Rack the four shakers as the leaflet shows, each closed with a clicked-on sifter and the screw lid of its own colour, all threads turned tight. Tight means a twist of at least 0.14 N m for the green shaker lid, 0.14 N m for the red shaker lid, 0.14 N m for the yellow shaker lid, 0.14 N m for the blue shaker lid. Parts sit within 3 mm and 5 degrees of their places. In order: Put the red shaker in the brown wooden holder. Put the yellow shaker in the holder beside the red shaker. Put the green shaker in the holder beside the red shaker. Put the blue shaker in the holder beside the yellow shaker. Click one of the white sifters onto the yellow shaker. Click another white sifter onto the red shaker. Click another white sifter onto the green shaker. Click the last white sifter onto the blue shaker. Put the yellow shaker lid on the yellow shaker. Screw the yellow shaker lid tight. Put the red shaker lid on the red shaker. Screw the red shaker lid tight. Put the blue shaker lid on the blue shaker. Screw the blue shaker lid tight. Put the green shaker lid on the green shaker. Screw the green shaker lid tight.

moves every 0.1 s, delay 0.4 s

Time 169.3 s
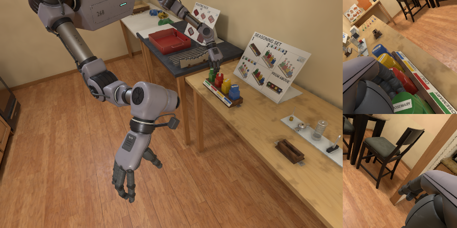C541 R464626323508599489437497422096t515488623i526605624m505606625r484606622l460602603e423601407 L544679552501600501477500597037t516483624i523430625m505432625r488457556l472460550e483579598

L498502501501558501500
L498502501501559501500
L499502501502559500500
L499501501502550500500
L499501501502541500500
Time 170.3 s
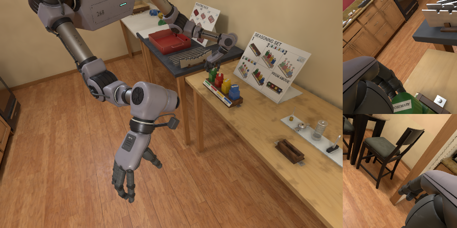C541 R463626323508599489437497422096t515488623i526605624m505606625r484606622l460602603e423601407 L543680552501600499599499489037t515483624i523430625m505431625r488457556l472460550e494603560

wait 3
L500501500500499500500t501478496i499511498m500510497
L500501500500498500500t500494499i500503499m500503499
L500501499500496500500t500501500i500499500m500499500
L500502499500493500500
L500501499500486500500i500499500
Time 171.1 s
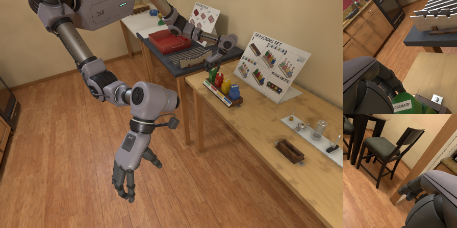C541 R463626323508599489437497422096t515488623i526605624m505606625r484606622l460602603e423601407 L543680552500600499598500480037t515483624i523430625m505431625r488457556l472460550e493604559

L500501500500478500500t501500500i500499500m500499500
L501500500500462500500t501503500i500497500m500497500
L502500500500448500500t501505500i501492500m500491500r500501503l500501503
L502499501499440501500r500503506l500501504
L501499501498439500500t500501500r500502508l500501505
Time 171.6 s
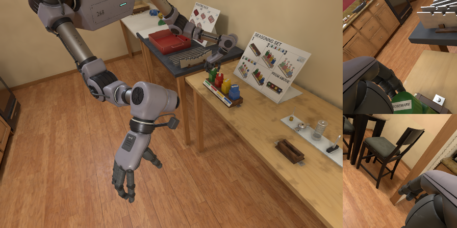C541 R463626323508599489437497422096t515488623i526605624m505606625r484606622l460602603e423601407 L543680552500600499600500492041t514485624i523428626m505430625r488457556l472460550e494603560

L500499501499439500500t500498500i500499500m500498500r500501506l500501505
L500499501499439500500t500497500r500500504l500501504
L501499500498438500500l500501503
L500500500498440499500r500500502l500501502
L499500500499451499500
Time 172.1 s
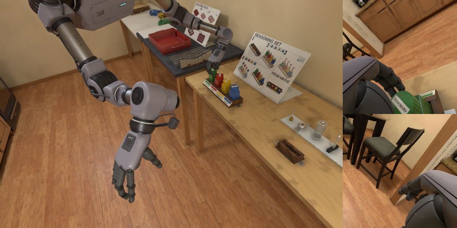C541 R464626323508599489437497422096t515488623i526605624m505606625r484606622l460602603e423601407 L544680552501600501568499573054t515489624i523420626m505421625r489460561l473461554e493594578

L499500500499462499500
L500500500499468499500
L500500499499469499500
L500500499499469499500
L500500499500470499500
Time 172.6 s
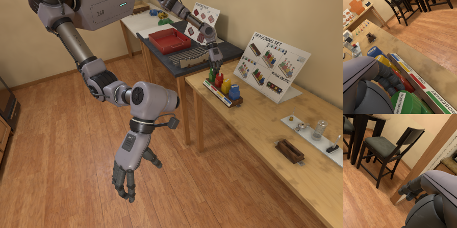C541 R463626323508599489437497422096t515488623i526605624m505606625r484606622l460602603e423601407 L544680552499600501471499596051t515487624i523420626m505420625r489460566l473462559e482579599

L500500499500469499500
L499500498500468499500
L499500499500463499500
L500500500501459499500
L500501500501455499500
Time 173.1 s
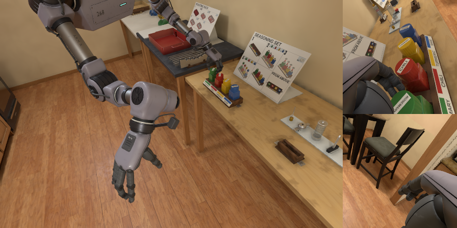C541 R463626323508599489437497422096t515488623i526605624m505606625r484606622l460602603e423601407 L544680553499600500424499565051t515487624i523420626m505420625r489460566l473462559e468585599

L501500500501447499500
L500500500500442499500
L500499500501440500500
L499500500501442500500
L500499499501453500500
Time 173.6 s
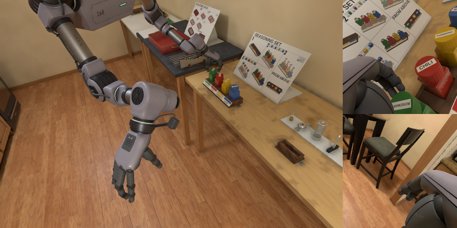C541 R463626323508599489437497422096t515488623i526605624m505606625r484606622l460602603e423601407 L544680553499600499400499501051t515487624i523420626m505420625r489460566l473462559e456596590

L500499499501466501500
L500499500502483501500
hold
hold
L500500500500500500500
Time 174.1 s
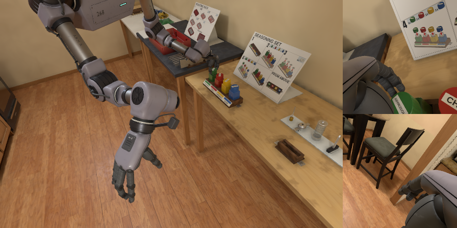C541 R463626323508599489437497422096t515488623i526605624m505606625r484606622l460602603e423601407 L544680553501600498444499417051t515487624i523420626m505420625r489460566l473462559e458610568

hold
hold
L500500500500501500500t500497500i500503500m500503500
L500500500500502500500t500495500i500505500m500505500
L500500500500503500500t500495500i500505500m500505500
L500500500500505500500t500496500i499505500m500505500
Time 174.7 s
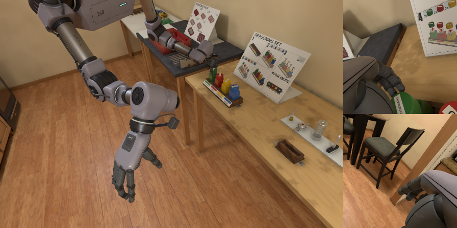C541 R463626323508599489437497422096t515488623i526605624m505606625r484606622l460602603e423601407 L544680553500600499457500410051t515487624i523420626m505420625r489460566l473462559e460612564

L500500500500508500500t500501500i499506500m500505500
L500500500500512500500i499506500m500505500
L500500500500521500500t500495499i500503499m500502499
L500500500500532500500t501482497i500506498m500505498r500500498l500500498
L500500500500545500500t502471493i499510497m500509496r500500497
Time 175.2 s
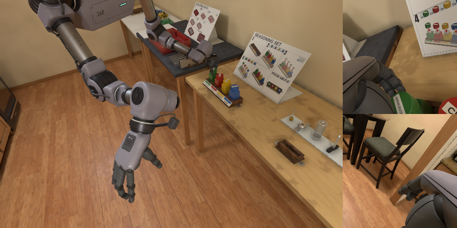C541 R463626323508599489437497422096t515488623i526605624m505606625r484606622l460602603e423601407 L544680553500600499452500413041t515483624i523426626m505426625r489460566l473462559e460611565

L501500500500553500500t502470492i499514497m500512496l500500497
L501500500499558499500i499515497m500513496r500500497
L500500500499559499500r500500497l500500498
L500500500499550499500i499515496l500500498
L500500500499543500500r500500497l500500498
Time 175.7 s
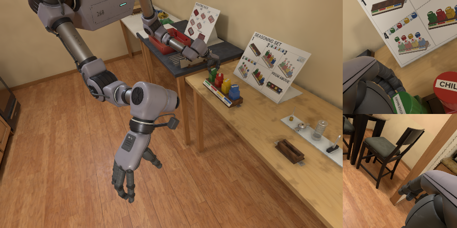C541 R463626323508599489437497422096t515488623i526605624m505606625r484606622l460602603e423601407 L544680552499600500413500451038t516481624i523428625m505428625r489460564l473462558e455606576

L500500500499539500500
L501499500499536499500t502471492r500499497l500499498
L501500501500532500500
L501500501500531500500
L500500500500532500500r500499498l500499498
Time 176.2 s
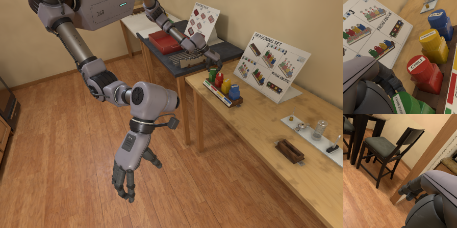C541 R463626323508599489437497422096t515488623i526605624m505606625r484606622l460602603e423601407 L544680552500600500408500539037t515481624i523429625m505429625r489460560l473462554e459592594

L500500500500533500500
L500500500500534501500
L500500500500534501500
L500500499500541501500
L500500500500551501500
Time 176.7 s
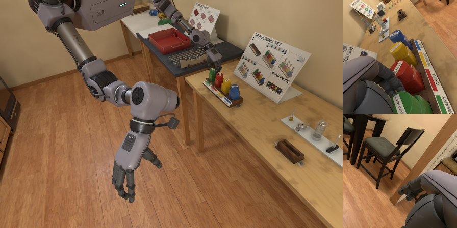C541 R463626323508599489437497422096t515488623i526605624m505606625r484606622l460602603e423601407 L544680552501600500445500584037t515481624i523428625m505429625r488458557l473461552e473581600

L500500500500556501500
L500500500500558501500
L500500500500559501500
L500500500501561500500
L500500500501560500500
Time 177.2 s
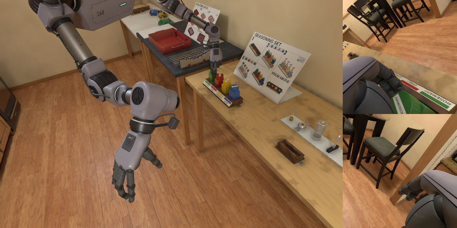C541 R463626323508599489437497422096t515488623i526605624m505606625r484606622l460602603e423601407 L544680552501600500518500598037t515481624i523428625m505429625r488458556l472461551e486583594

L500500500502559500500
L500500499502552501500
L500500499502543501500
L500499500501529500500
L500499500501513500500
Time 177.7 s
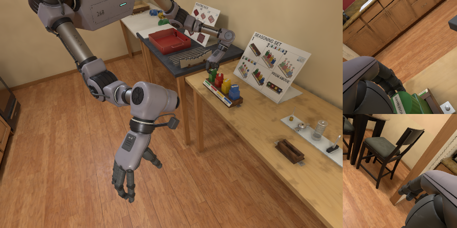C541 R463626323508599489437496422096t515488623i526605624m505606625r484606622l460602603e423601407 L543680552501600498594499533037t515481624i523428625m505429625r488458556l472461551e495598570

hold
Lt501480496i499511498m500509497r500499500l500499500
Lt501481496i499510498
L500500499500499500500t500491499i500505499m500504499
L500500499500498500500t500499500i500500499m500501500r500501500l500501500
